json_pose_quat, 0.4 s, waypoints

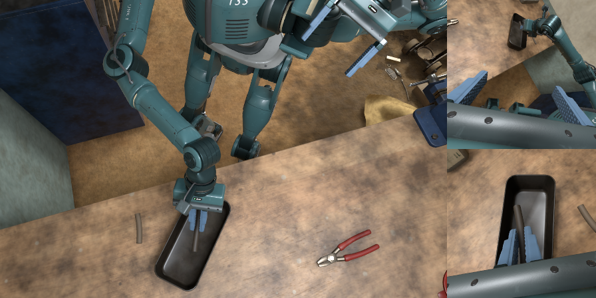R 563 191 991, 53 19 -83, 34 -94 0, 12. L 161 289 1243, 68 -29 -67, -3 -93 37, 110. Camera 647 304 1814, -32 -17 -93, -48 88 0
{"right": {"position": [0.563, 0.191, 0.991], "rotation": [0.050, -0.941, -0.168, -0.290], "gripper": 0.012}, "left": {"position": [0.161, 0.289, 1.243], "rotation": [0.179, 0.913, 0.056, 0.363], "gripper": 0.110}}

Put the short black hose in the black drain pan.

{"right": {"position": [0.564, 0.191, 0.929], "rotation": [0.050, -0.940, -0.168, -0.291], "gripper": 0.000}}
